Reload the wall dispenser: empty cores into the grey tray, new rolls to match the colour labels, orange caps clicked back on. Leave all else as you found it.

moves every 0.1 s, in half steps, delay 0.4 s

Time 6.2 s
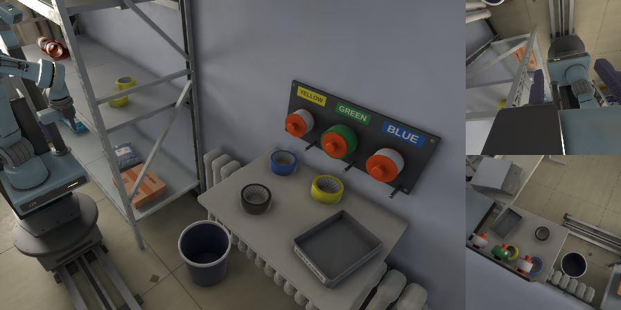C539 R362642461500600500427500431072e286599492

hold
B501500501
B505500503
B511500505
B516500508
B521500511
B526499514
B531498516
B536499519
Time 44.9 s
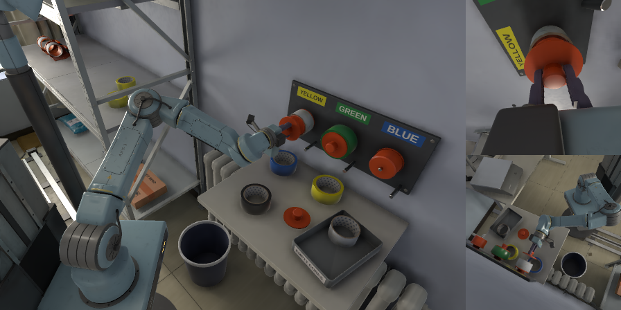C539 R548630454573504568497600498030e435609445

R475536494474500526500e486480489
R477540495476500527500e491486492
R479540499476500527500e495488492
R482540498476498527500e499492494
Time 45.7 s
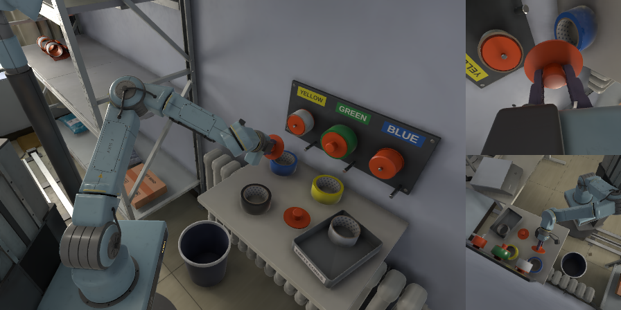C539 R536644448562553558461585464030e428597439

R487540501476500527500
R486538503476498527500
R489538502474498526500
R489538502474500526500e524532515
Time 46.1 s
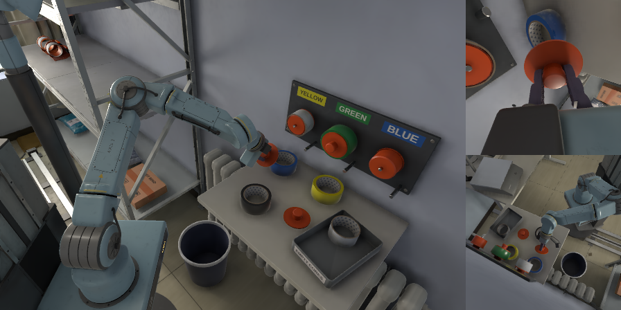C539 R533653448549574546446567449030e429597439

R489540502476500527500
R490540501476500527500
R491538499476500527500
R491540499477498526500
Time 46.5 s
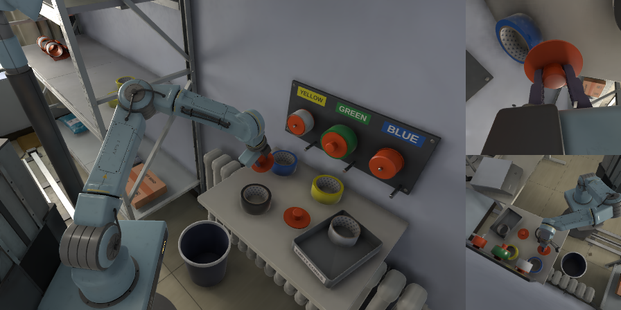C539 R530661448532590530435544438030e433601440

R494542498480498520500
R496546500485500516500
R497540501491500511500
R498530499
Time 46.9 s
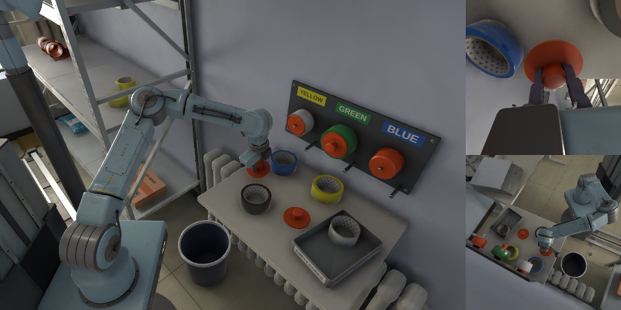C539 R528670449512599512428517433030e440608443

R500518500
R500510500
R500504500e497510505
R500504500500500500513e497508505
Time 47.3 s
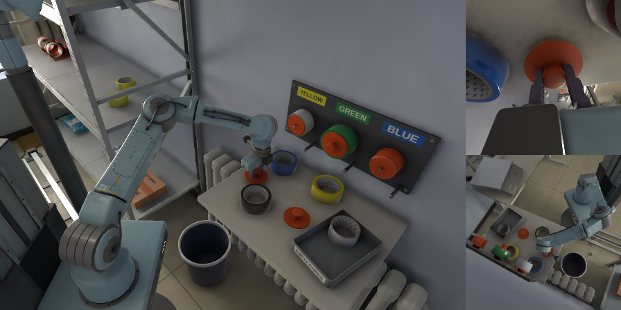C539 R526680448500600500427500431030e446614444

R502500504
R504496505
R504496505
hold
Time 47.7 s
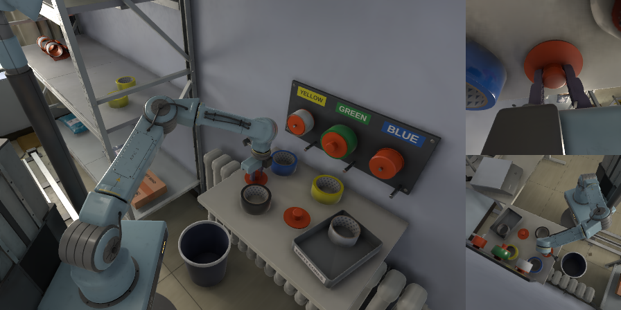C539 R526682448500600500427500431030e446616445

hold
hold
R501486498
R502472501501500498500
